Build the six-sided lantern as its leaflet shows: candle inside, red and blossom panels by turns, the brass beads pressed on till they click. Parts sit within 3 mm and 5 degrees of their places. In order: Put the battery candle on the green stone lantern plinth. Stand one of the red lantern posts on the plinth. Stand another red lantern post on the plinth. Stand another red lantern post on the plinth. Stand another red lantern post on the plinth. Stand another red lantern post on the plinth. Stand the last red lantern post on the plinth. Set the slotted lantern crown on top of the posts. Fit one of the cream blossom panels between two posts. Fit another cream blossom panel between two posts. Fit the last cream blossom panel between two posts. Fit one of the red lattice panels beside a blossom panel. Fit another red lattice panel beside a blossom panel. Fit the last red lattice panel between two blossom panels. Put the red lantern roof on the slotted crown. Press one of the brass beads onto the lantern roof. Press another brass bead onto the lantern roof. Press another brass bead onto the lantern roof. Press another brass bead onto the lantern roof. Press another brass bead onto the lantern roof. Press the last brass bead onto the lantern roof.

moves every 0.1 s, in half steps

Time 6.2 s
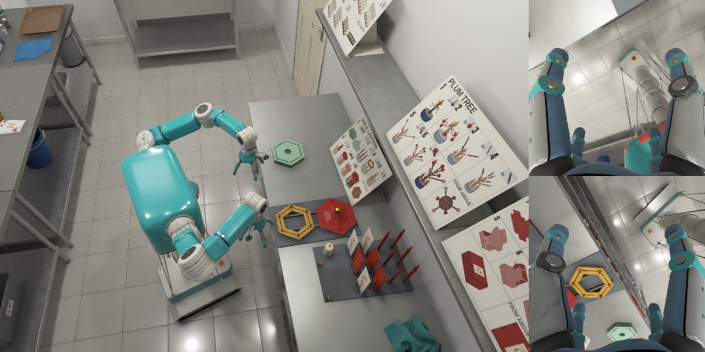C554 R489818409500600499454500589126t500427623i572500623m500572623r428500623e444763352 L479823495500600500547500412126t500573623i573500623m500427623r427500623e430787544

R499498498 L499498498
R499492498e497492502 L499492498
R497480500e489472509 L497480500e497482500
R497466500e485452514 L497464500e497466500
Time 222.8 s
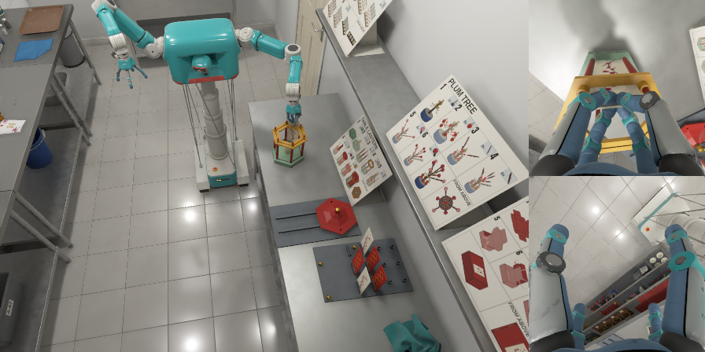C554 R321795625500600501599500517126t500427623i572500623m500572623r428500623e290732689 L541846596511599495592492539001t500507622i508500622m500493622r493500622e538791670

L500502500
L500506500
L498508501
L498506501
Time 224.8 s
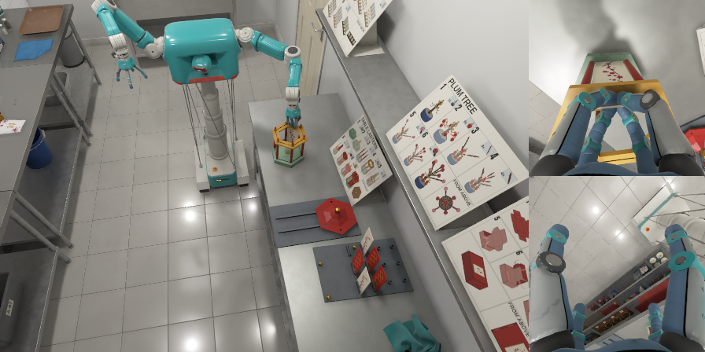C554 R321795625500600501599500517126t500427623i572500623m500572623r428500623e290732689 L541853596511599495592492539003t500509622i508500622m500492623r492500623e538794670

Lt500502500i503500500m500497500r497500500
Lt500503499i503500499m500497499r497500499
Lt500508500i508500500m500491500r491500500
L500496500t500511501i510500500m500489500r489500500
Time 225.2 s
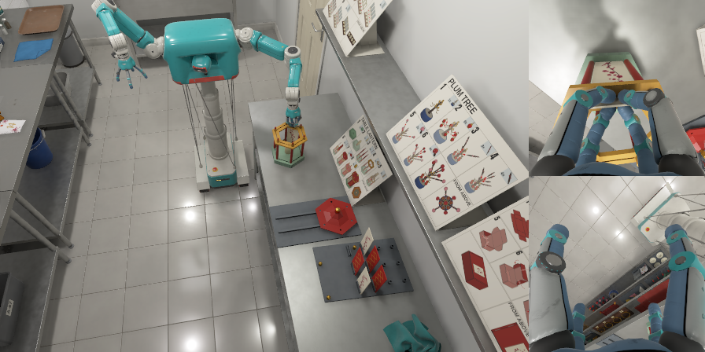C554 R321795625500600501599500517126t500427623i572500623m500572623r428500623e290732689 L541853596511599495592492539011t500513622i512500622m500488622r489500622e538794670

L500490500t500507501m500491500
L500466503i504500501m500495501r495500501
L501442504500502500500
L514432515500510500500
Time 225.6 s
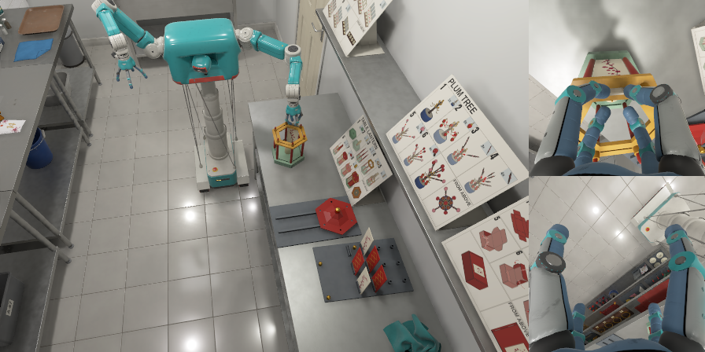C554 R321795625500600501599500517126t500427623i572500623m500572623r428500623e290732689 L541846596511599495592492539027t500520623i520500623m500480623r480500623e538791670

L527438525501522502500
L538460536501530502500
L544482542500532500500
L547496545500532500500
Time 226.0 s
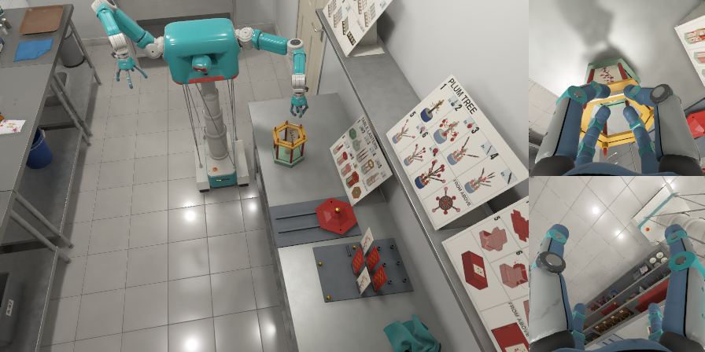C554 R321795625500600501599500517126t500427623i572500623m500572623r428500623e290732689 L549838603509599494598493520027t500520623i519500623m500480624r480500623e543786678

L549500548501534502500
L551500549501534502500
L549500548500534500500
L548502546500534500500
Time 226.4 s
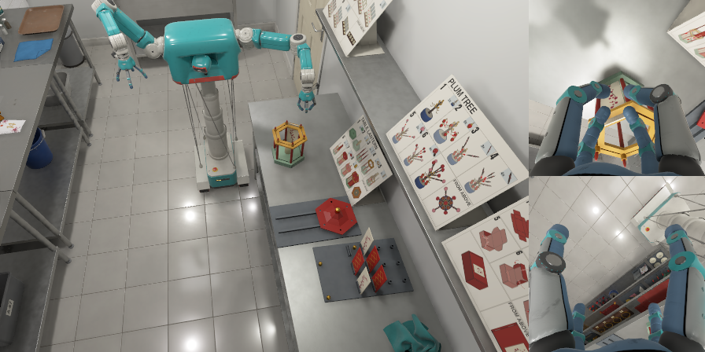C554 R321795625500600501599500517126t500427623i572500623m500572623r428500623e290732689 L560838613506600492600493494027t500520623i519500623m500480624r480500623e547785689

L548502546500534500500
L549502548499534498500
L549500548499534498500
L549500548500534500500
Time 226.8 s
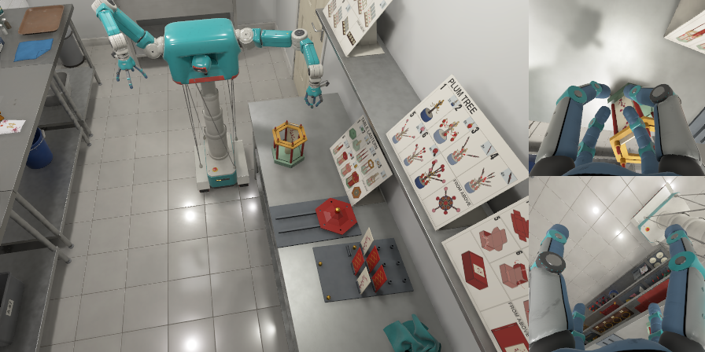C554 R321795625500600501599500517126t500427623i572500623m500572623r428500623e290732689 L570839623504599491594493468027t500520623i519500623m500480624r480500623e550784698

L550500545497534500500
L547502545497532500500
L542502541499528498500
L533500533499524498500
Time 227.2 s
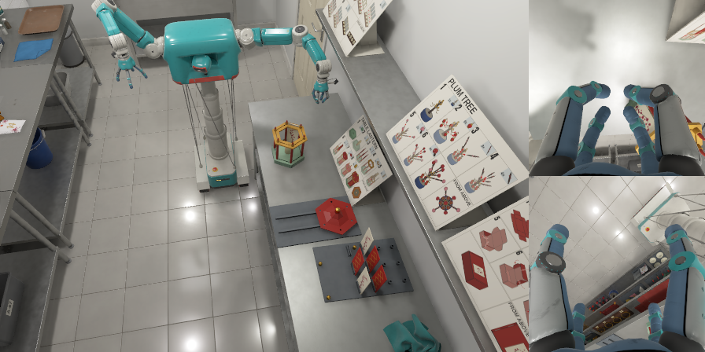C554 R321795625500600501599500517126t500427623i572500623m500572623r428500623e290732689 L581840633502599488584492446027t500520623i519500623m500480624r480500623e551782705

L524498525500518500500
L511498511
hold
hold
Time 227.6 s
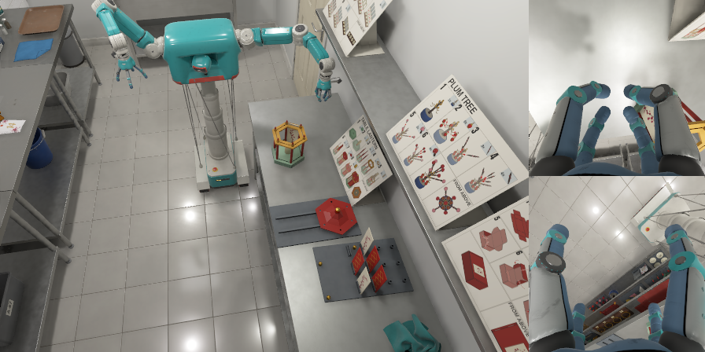C554 R321795625500600501599500517126t500427623i572500623m500572623r428500623e290732689 L584840636501599488580492440027t500520623i519500623m500480624r480500623e551782706

hold
B501500500
B505500500
B510500500
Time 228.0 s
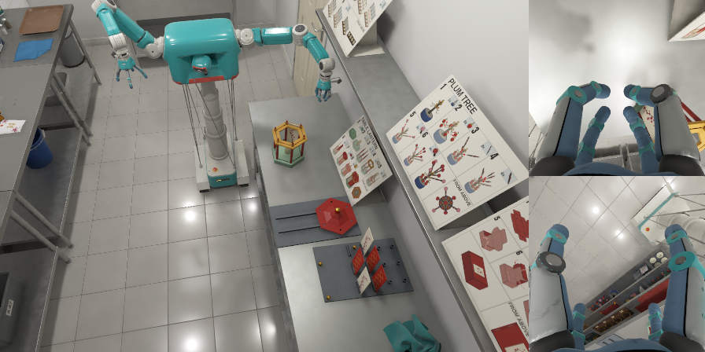C554 R321795625500600500599500517126t500427623i572500623m500572623r428500623e290732688 L584839635501599488580492440027t500520623i519500623m500480624r480500623e551782705

L500500497 B516500500
B521500500
B526500500
B531500500
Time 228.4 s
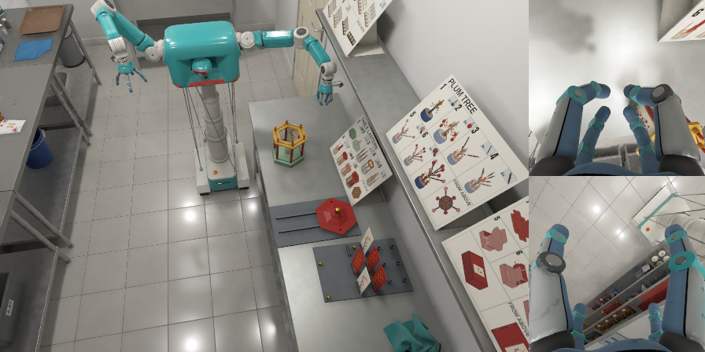C554 R322795617500600501599500517126t500427623i572500623m500572623r428500623e291732679 L585840628501599488580492440027t500520623i519500623m500480624r480500623e552782697

B536500500
B541500500
B545500500
B549500500
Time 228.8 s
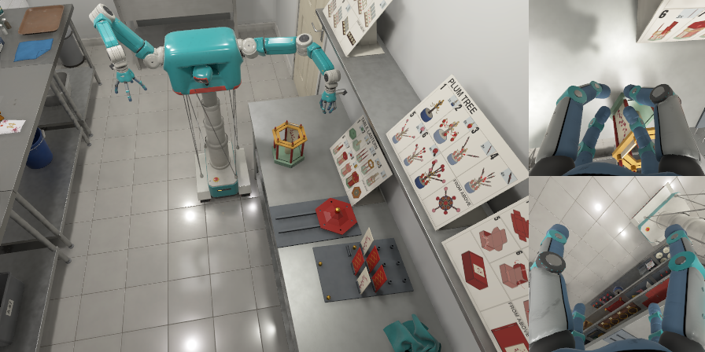C554 R326795598500600501599500517126t500427623i572500623m500572623r428500623e294732662 L589840609501599488580492440027t500520623i519500623m500480624r480500623e555782679

B554500500
B557500500
B561500500
B564500499
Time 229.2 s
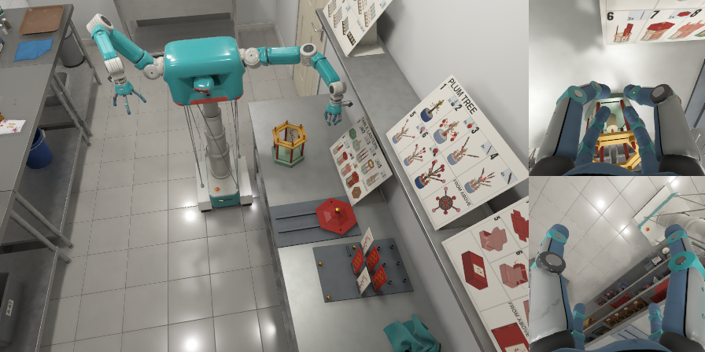C554 R330795573500600500599500517126t500427623i572500623m500572623r428500623e299732636 L593840584501599488580492440027t500520623i519500623m500480624r480500623e560782654

B565500499
B567500499
B570500499
B572500499
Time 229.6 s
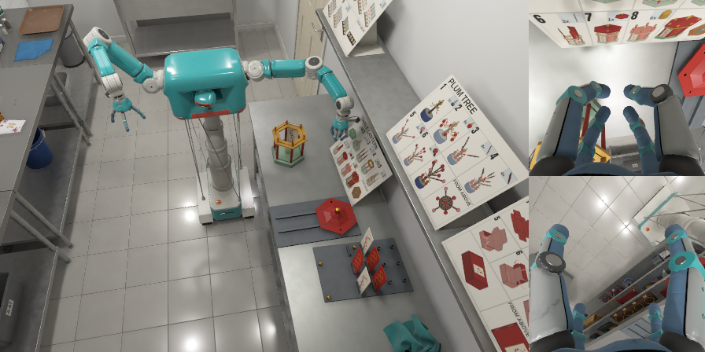C554 R334795548500600500599500517126t500427623i572500623m500572623r428500623e304732607 L597840558501599488580492440027t500520623i519500623m500480624r480500623e565782624

B572500499
B574500499
B572500499
B572499499
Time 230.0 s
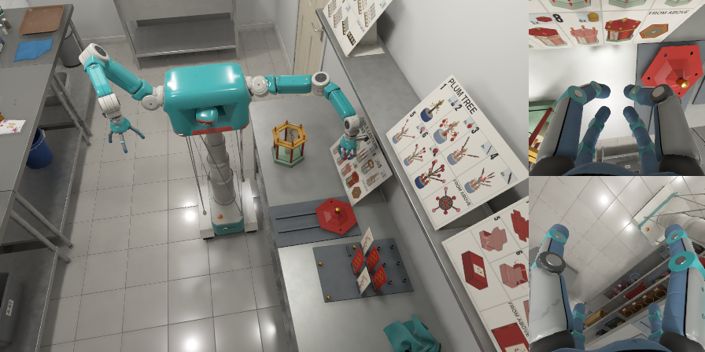C554 R341795511500600501599500517126t500427623i572500623m500572623r428500623e309732575 L603840522501599488580492440027t500520623i519500623m500480624r480500623e570782593

B572499499
B571499500
B570499500
B567499500
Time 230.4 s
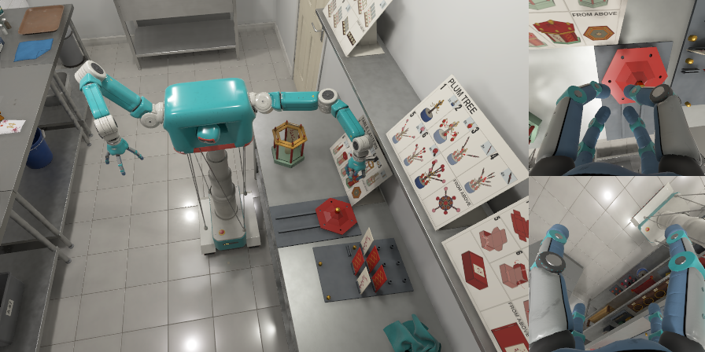C554 R345795484500600501599500516126t500427623i572500623m500572623r428500623e314732545 L608840494501599488579492440027t500520623i519500623m500480624r480500623e576782561

B565499501
B562500502
B560500502
B557500502
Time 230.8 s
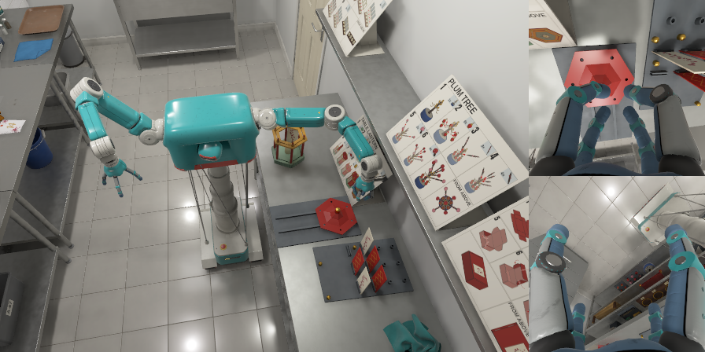C554 R350795453500600501599500516126t500427623i572500623m500572623r428500623e319732517 L613840462501599488579492439027t500520623i519500623m500480624r480500623e580782533

B552500502
B549500502
B545500502
B540500502
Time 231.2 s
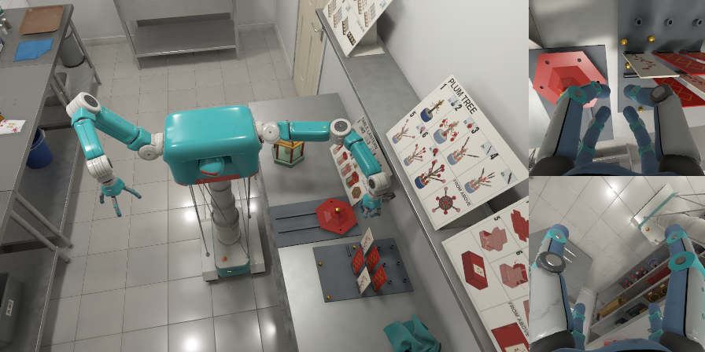C554 R353795431500600501599500516126t500427623i572500623m500572623r428500623e322732496 L616840440501599489579492439027t500520623i519500623m500480624r480500623e584782511

B536500502
B530500502
B526500501
B521500500
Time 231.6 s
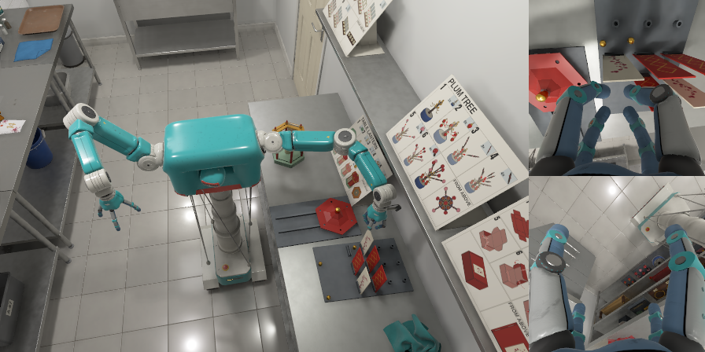C554 R356795417500600501599500516126t500427623i572500623m500572623r428500623e325732482 L619840427501599489579492440027t500520623i519500623m500480624r480500623e586782498

B515500500
B509500500
hold
hold
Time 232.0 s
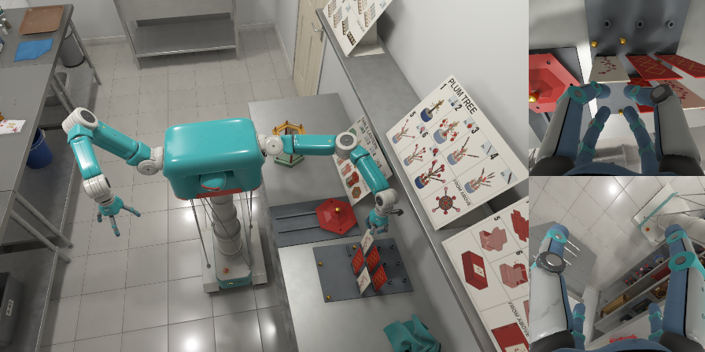C554 R357795413500600501599500516126t500427623i572500623m500572623r428500623e325732477 L619840423501599489579492440027t500520623i519500623m500480624r480500623e587782494

hold
hold
hold
L501518502
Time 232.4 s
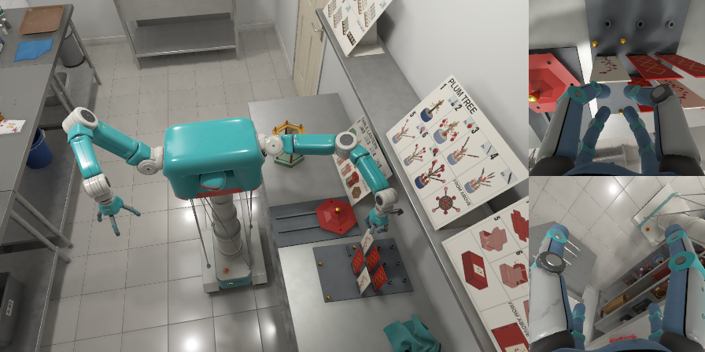C554 R357795413500600501599500516126t500427623i572500623m500572623r428500623e325732477 L619840423501599488579492440027t500520623i519500623m500480624r480500623e587782494

L502538506
L502548506499500498500
L500548503
L498542501
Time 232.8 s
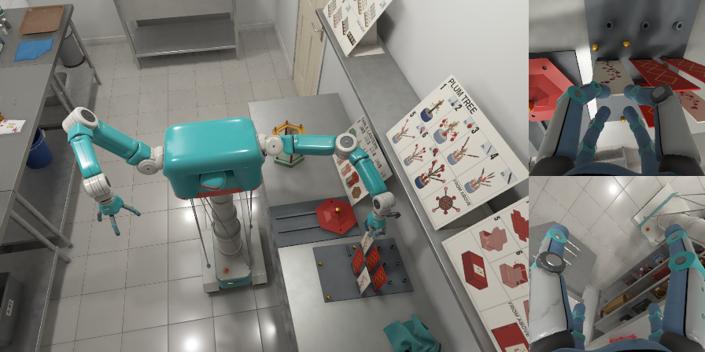C554 R357795413500600501599500516126t500427623i572500623m500572623r428500623e325732477 L620848424502599488579491440027t500520623i519500623m500480624r480500623e587785494

L501530502
L501514502
hold
hold
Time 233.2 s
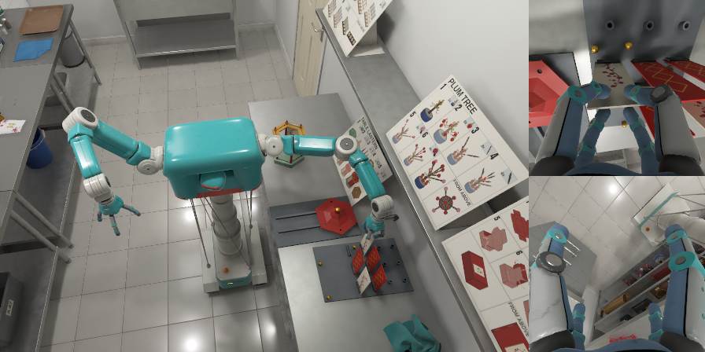C554 R357795413500600501599500516126t500427623i572500623m500572623r428500623e325732477 L620854424502599488579491440027t500520623i519500623m500480624r480500623e587787493

hold
Lt500496501i495500500m500506500r506500500
hold
Lt500495500i494500499m500506499
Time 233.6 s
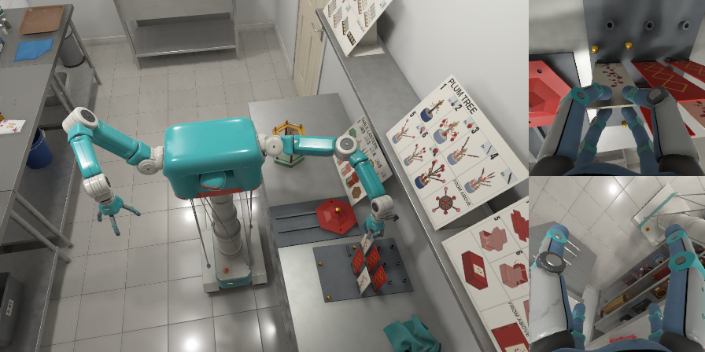C554 R357795413500600501599500516126t500427623i572500623m500572623r428500623e325732477 L620854424502599488579491440021t500517624i517500624m500483624r483500624e587787493

Lt500494499i494500499m500507499r506500499
Lt500494500i495500500m500506500r506500500
Lt500495500i495500500m500505500r506500500
Lt500495500i496500500m500505500r505500500
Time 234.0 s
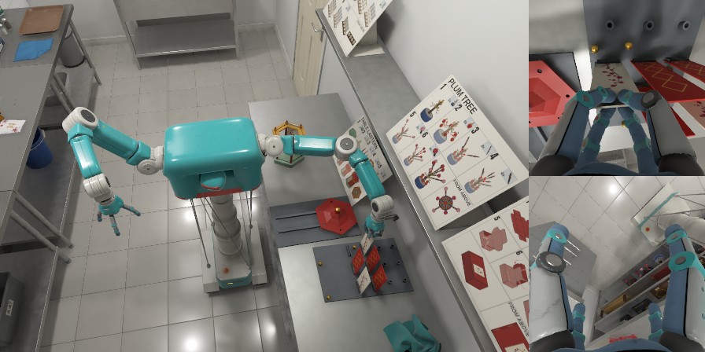C554 R357795413500600501599500516126t500427623i572500623m500572623r428500623e325732477 L620854424502599488579491440008t500511624i511500623m500489624r489500624e587787493

Lt500494500i495500500m500506500r506500500
Lt500496498i494500497m500507497r507500496
Lt500487492i481500488m500519487r520500487
Lt500480484i471500476m500530475r530500475
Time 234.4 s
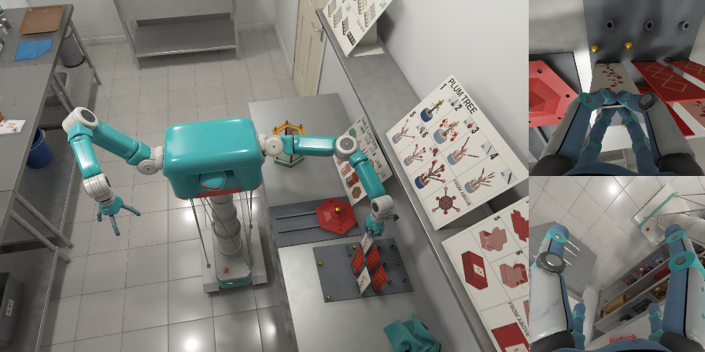C554 R357795413500600501599500516126t500427623i572500623m500572623r428500623e325732477 L620854424502599488579491440002t500508623i508500623m500492623r492500623e587787493

Lt500478482i469500473m500531472r532500472
L498482501t500479484i470500475m500530474r531500474
L496456501r530500474
L472446496
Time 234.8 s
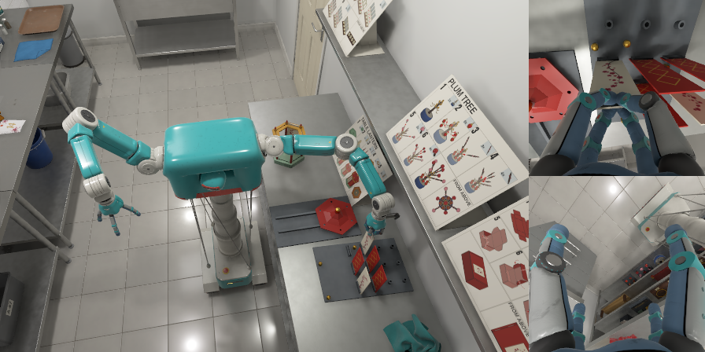C554 R357795413500600501599500516126t500427623i572500623m500572623r428500623e325732477 L619849424502599488579491440001t500507622i508500622m500493622r493500622e587785494

L436456491
L412468487
L405474485
L404474480
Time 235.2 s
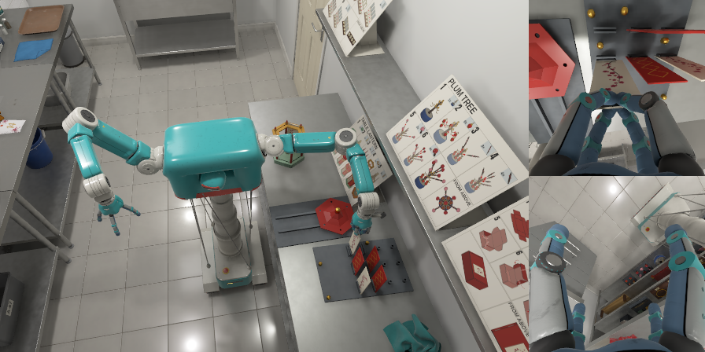C554 R357795413500600501599500516126t500427623i572500623m500572623r428500623e325732477 L600842420502599488579491440001t500507622i508500622m500493622r493500622e587780497

L408468472
L418458462
L428450452
L436444443
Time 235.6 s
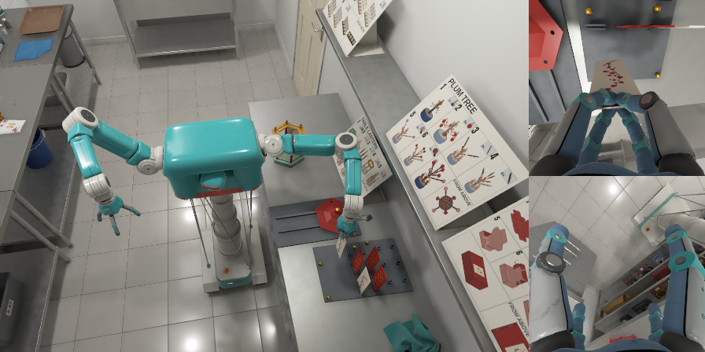C554 R357795413500600501599500516126t500427623i572500623m500572623r428500623e325732477 L582833411502599488579491440001t500507622i508500622m500493622r493500622e586781491

L444440437
L449440436500498500500
L449438436
L448438439
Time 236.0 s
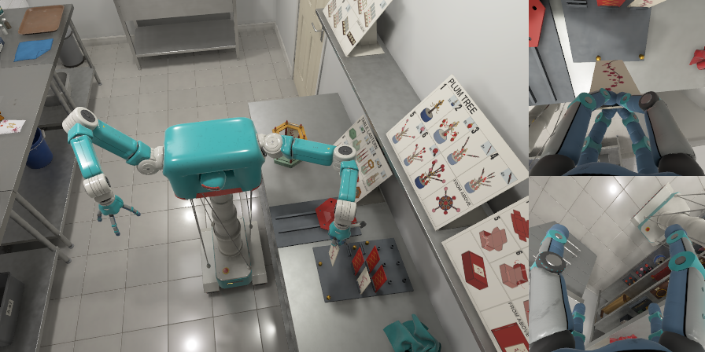C554 R357795413500600501599500516126t500427623i572500623m500572623r428500623e325732477 L571820396502599488580491440001t500507622i508500622m500493622r493500622e582782474

L447438437500498500500e462482424
L449440436e456476426
L449440436
L448440439
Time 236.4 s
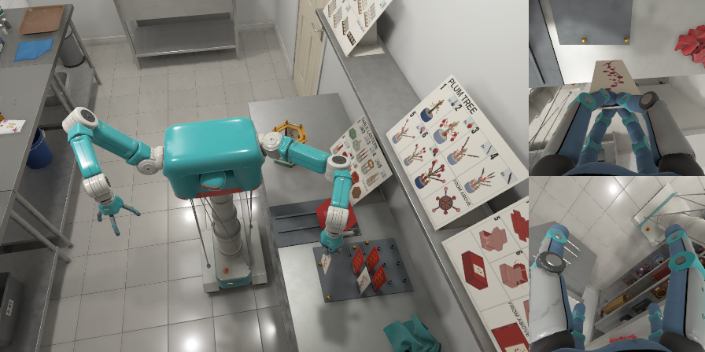C554 R357795413500600501599500516126t500427623i572500623m500572623r428500623e325732477 L559807382502599488580492441001t500507622i508500622m500493622r493500622e572777457

L453444445
L461452452
L469462463500498500500
L480476477
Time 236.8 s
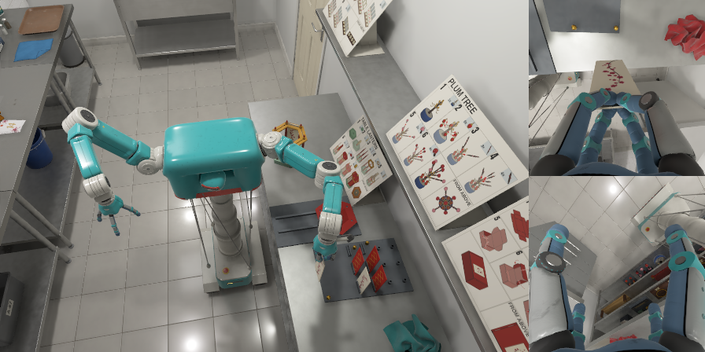C554 R356795413500600501599500516126t500427623i572500623m500572623r428500623e325732477 L551798372502599489581492442001t500507622i508500622m500493622r493500622e560772445

L491488492
hold
hold
hold
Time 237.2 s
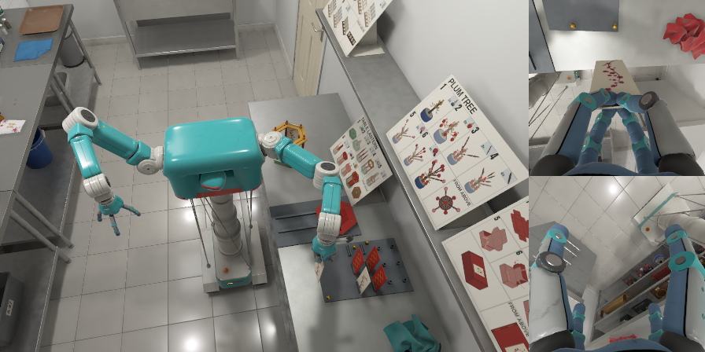C554 R357795413500600501599500516126t500427623i572500623m500572623r428500623e325732477 L551798371502599489581492442001t500507622i508500622m500493622r493500622e558771444

Lt500480486r530500475
L501498502
hold
hold
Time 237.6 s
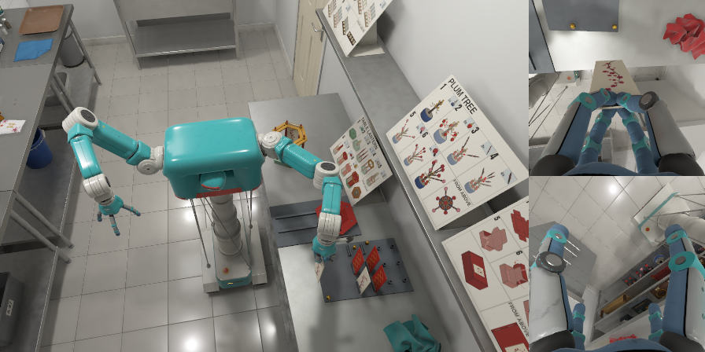C554 R356795413500600501599500516126t500427623i572500623m500572623r428500623e325732477 L551798371502599488581492442001t500507622i508500622m500493622r493500622e558771444

hold
hold
B498500500
B492500501
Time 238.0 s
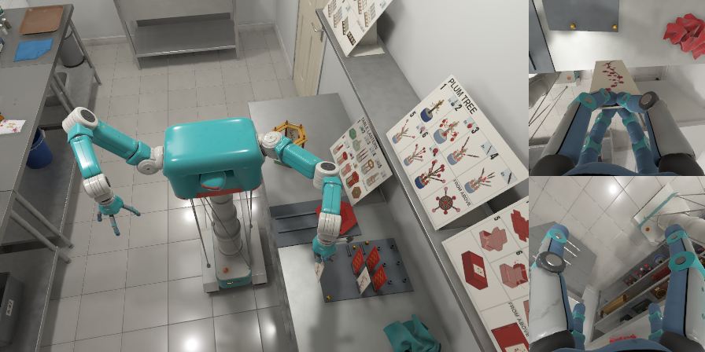C554 R356795414500600501599500516126t500427623i572500623m500572623r428500623e325732478 L551798371502599489581492442001t500507622i508500622m500493622r493500622e558771444

B486500501
B481500501
B476500501
B470500501
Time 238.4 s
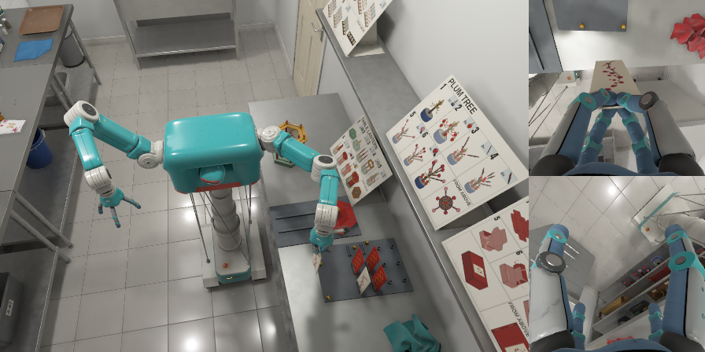C554 R355795423500600501599500516126t500427623i572500623m500572623r428500623e324732486 L549798381502599489581492442001t500507622i508500622m500493622r493500622e557771452

B465500501
B460500502
B455500502
Li470500474m501530473 B451500502
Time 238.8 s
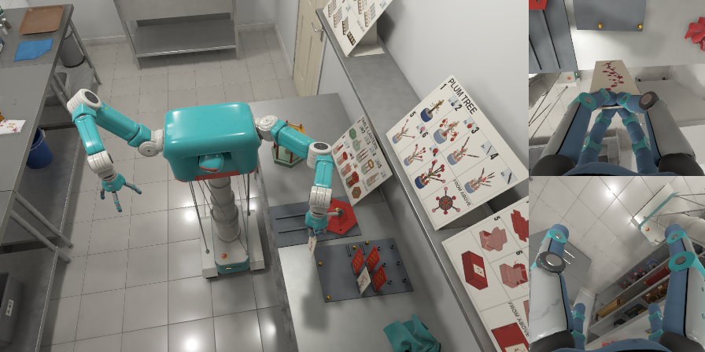C554 R352795442500600501599500516126t500427623i572500623m500572623r428500623e321732503 L546798399502599489581492442001t500507622i508500622m500493622r493500622e554771470

B447500502
B443499503
B440499503
B436500500
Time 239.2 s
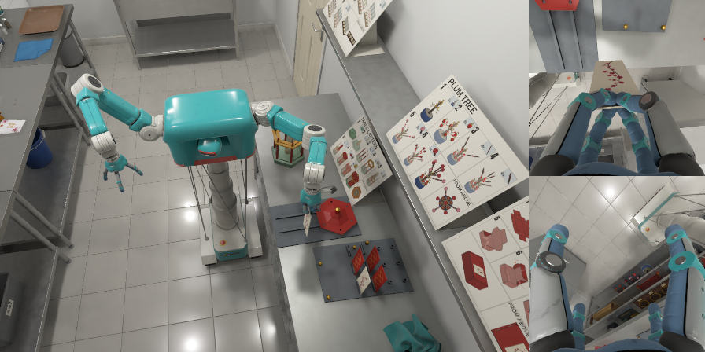C554 R348795466500600501599500517126t500427623i572500623m500572623r428500623e317732527 L543798425502599489581492442001t500507622i508500622m500493622r493500622e550771495

B433500500
B432500500
B430500500
B429500501
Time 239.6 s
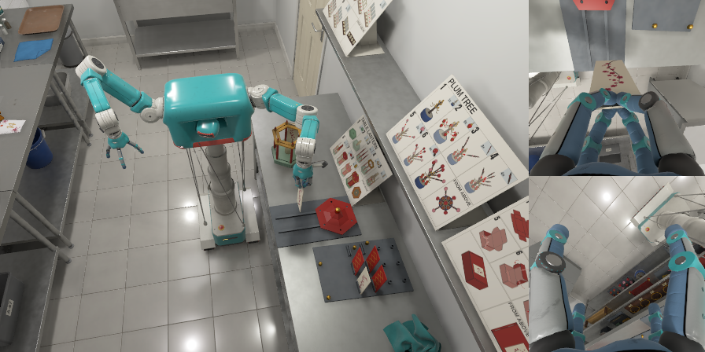C554 R343795497500600501599500517126t500427623i572500623m500572623r428500623e312732557 L537798456502599489581492442001t500507622i508500622m500493622r493500622e545771525

B428500501
B428500501
B426500502
B428500502
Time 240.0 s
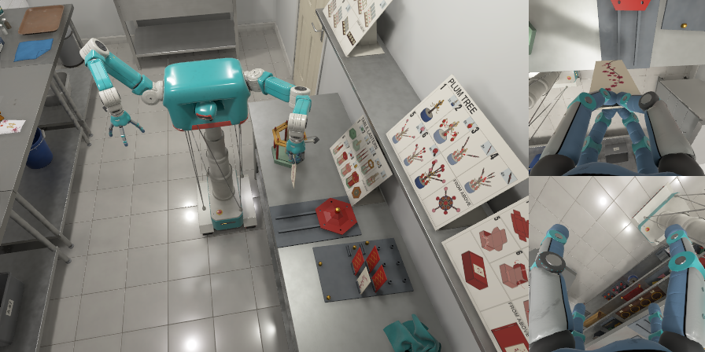C554 R337795529500600501599500517126t500427623i572500623m500572623r428500623e306732589 L532798488502599488581492443001t500507622i508500622m500493622r493500622e539771557

B429500502
B430500502
B432500502
B435500502
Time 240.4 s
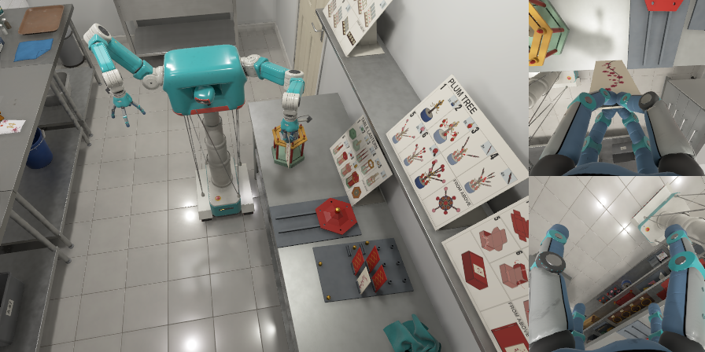C554 R332795559500600501598500517126t500427623i572500623m500572623r428500623e301732619 L527798519502599488582492443001t500507622i508500622m500493622r493500622e534771588

B437500502
B440500501
B444500501
B447500501
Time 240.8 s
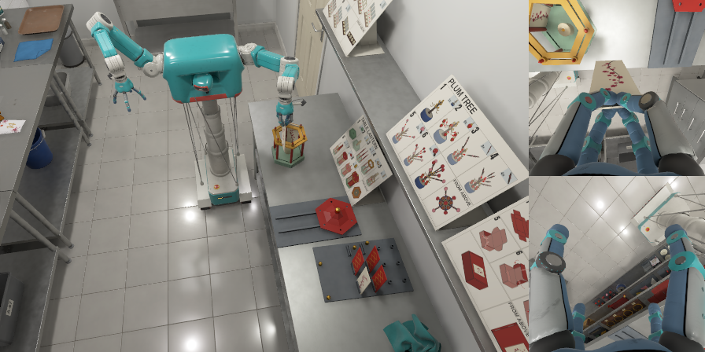C554 R328795584500600501598500518126t500427623i572500623m500572623r428500623e296732645 L523798545502599488582492443001t500507622i508500622m500493622r493500622e529771615

B452500501
B456500501
B461500501
B465500501
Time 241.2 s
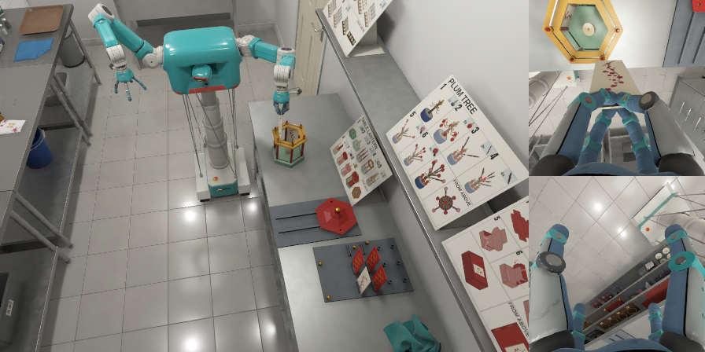C554 R324795603500600501598500518126t500427623i572500623m500572623r428500623e293732664 L519798563502599488582492443001t500507622i508500622m500493622r493500622e526771634

B471500501
B476500501
B481500501
B487500501
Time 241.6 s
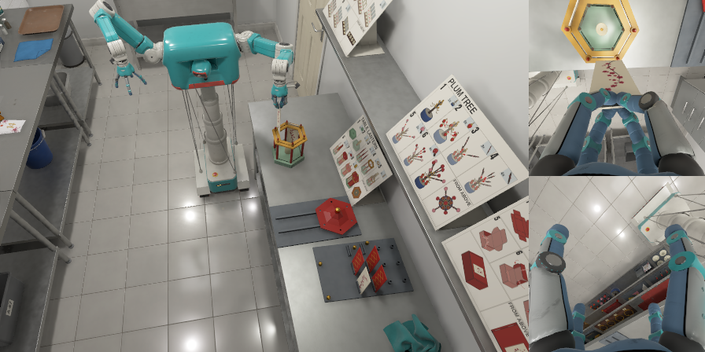C554 R323795612500600501598500518126t500427623i572500623m500572623r428500623e291732675 L518798572502599488582492443001t500507622i508500622m500493622r493500622e524771645

B494500501
hold
hold
hold
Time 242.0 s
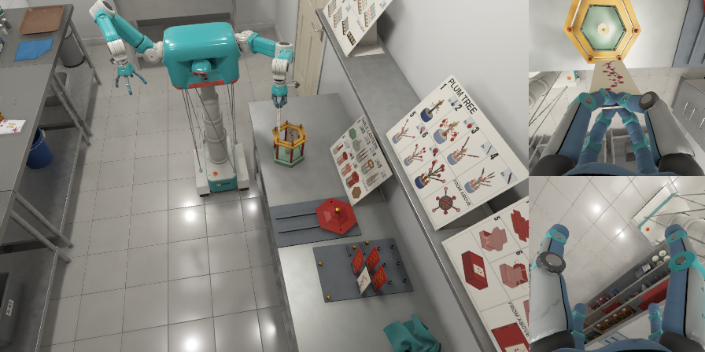C554 R323795613500600501598500518126t500427623i572500623m500572623r428500623e290732677 L518798574502599489582492443001t500507622i508500622m500493622r493500622e524771647

hold
hold
hold
Lt500481486m501531472
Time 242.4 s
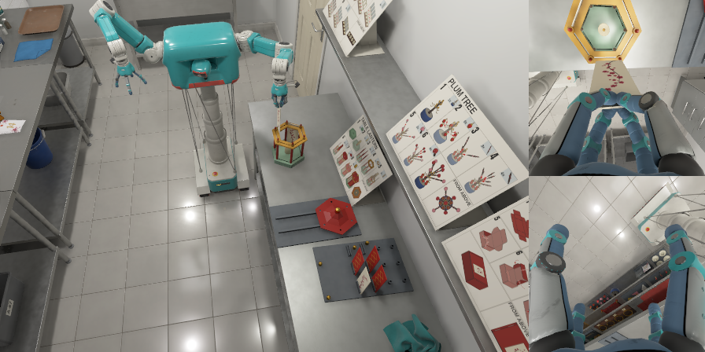C554 R323795613500600501598500518126t500427623i572500623m500572623r428500623e290732676 L518798574502599488582492443001t500507622i508500622m500493622r493500622e524771647

hold
hold
L496518508500502500500
L493538510501504502500
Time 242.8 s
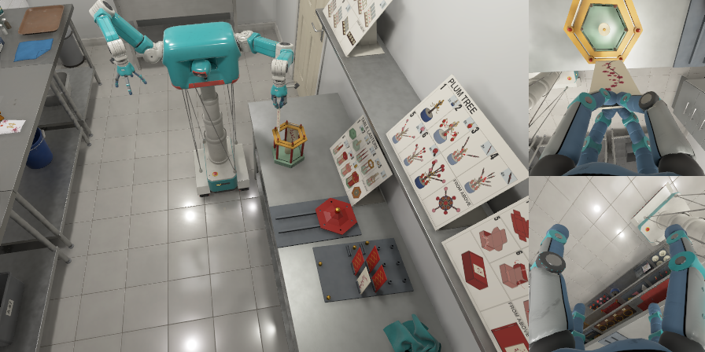C554 R323795613500600501598500518126t500427623i572500623m500572623r428500623e290732676 L517799574502599488582492443001t500507622i508500622m500493622r493500622e525772647

L494548509500504503500
L496546508500502503500
L498536507
L500522503
